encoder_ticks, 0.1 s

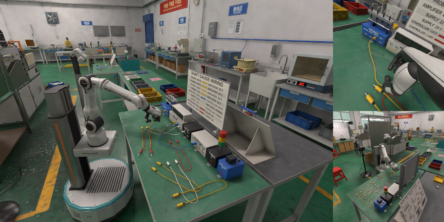R joints 16 -3 115 25 66 -78, 538 21 878, -12 22 -97, 88 47 0, 9, tips 24 45 154, 25 89 156, 9 62 105, -14 57 94, -30 56 85. Torso joints 295. Base. Camera 606 -1226 1554, 4 91 -42, 100 -4 0
2234,2013,3353,2331,2799,1157,9,24,45,154,25,89,156,9,62,105,-14,57,94,-30,56,85,295,0,0,2048

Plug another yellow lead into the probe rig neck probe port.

2292,2035,3322,2290,2924,1042,10,24,45,154,25,89,156,9,62,105,-14,57,94,-30,56,84,295,0,0,2048
